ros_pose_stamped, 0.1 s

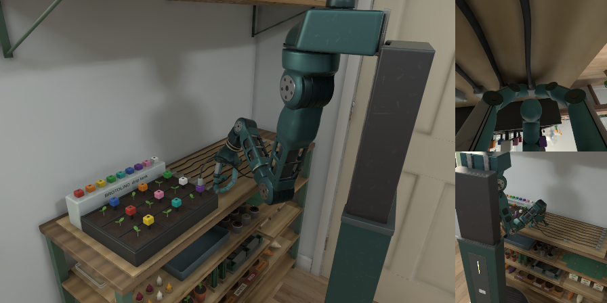R 378 -112 880, 1 57 -82, -76 54 37, 15, tips 0 -12 154, 13 7 150, 19 -11 99. Base. Camera -101 779 1476, 41 -82 -41, -89 -46 3
pose: {position: {x: 0.3780, y: -0.1121, z: 0.8798}, orientation: {x: -0.398, y: 0.867, z: 0.271, w: 0.127}}
gripper: {position: 0.0155}
thumb: {thumb_x: 0.0000, thumb_y: -0.0121, thumb_z: 0.1539}
index: {index_x: 0.0127, index_y: 0.0073, index_z: 0.1502}
middle: {middle_x: 0.0185, middle_y: -0.0107, middle_z: 0.0988}
base: {forward: 0.0000, left: 0.0000, turn_left: 0.000}

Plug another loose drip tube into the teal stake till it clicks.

pose: {position: {x: 0.4002, y: -0.1036, z: 0.9110}, orientation: {x: -0.432, y: 0.879, z: 0.170, w: 0.110}}
gripper: {position: 0.0009}
thumb: {thumb_x: 0.0000, thumb_y: 0.0070, thumb_z: 0.1437}
index: {index_x: -0.0091, index_y: -0.0055, index_z: 0.1344}
middle: {middle_x: 0.0187, middle_y: -0.0104, middle_z: 0.0986}
base: {forward: -0.0002, left: 0.0000, turn_left: 0.000}
